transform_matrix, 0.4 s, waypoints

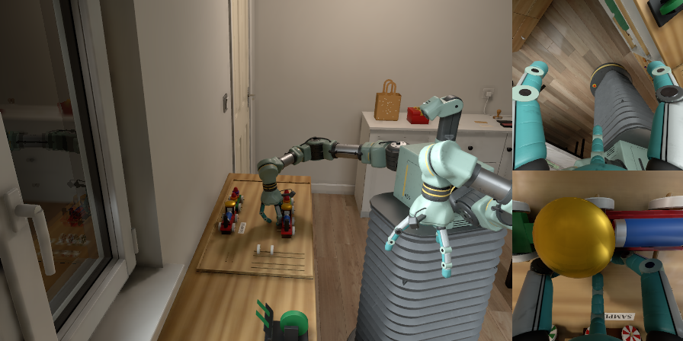R 503 -373 812, -13 5 -99, 75 65 -7, 35, tips 0 -27 146, 24 15 146, -19 11 144. L 364 399 1131, 0 0 -100, 85 -52 0, 142, tips 0 82 147, 71 -41 147, -71 -41 147. Base. Camera 965 1107 1697, -23 -89 -39, -97 25 0
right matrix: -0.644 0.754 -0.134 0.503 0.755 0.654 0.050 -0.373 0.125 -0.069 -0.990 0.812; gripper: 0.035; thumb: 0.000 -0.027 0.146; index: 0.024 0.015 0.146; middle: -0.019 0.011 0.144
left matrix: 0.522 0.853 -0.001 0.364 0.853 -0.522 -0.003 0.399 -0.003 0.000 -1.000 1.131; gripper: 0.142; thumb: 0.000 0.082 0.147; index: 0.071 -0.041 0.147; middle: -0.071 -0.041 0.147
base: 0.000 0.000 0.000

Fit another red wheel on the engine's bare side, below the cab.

right matrix: -0.644 0.753 -0.134 0.504 0.755 0.654 0.050 -0.373 0.125 -0.069 -0.990 0.812; gripper: 0.036; thumb: 0.000 -0.028 0.147; index: 0.025 0.016 0.146; middle: -0.020 0.012 0.144
left matrix: 0.522 0.853 -0.002 0.364 0.853 -0.522 -0.003 0.399 -0.004 0.000 -1.000 1.131
